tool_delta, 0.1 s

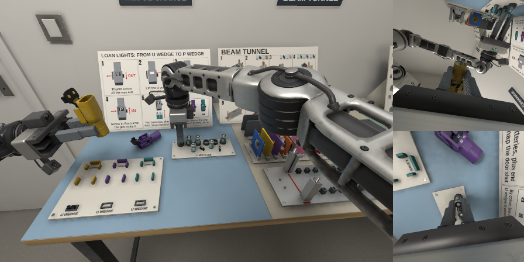R -55 352 443, 0 100 0, -8 0 100, 16. L -217 203 292, 99 -12 10, -10 0 99, 28. Base. Camera 395, 0 59 80, 100 0 0

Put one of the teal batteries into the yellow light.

R503492474500503500498 L500500500500500500472 B500500500
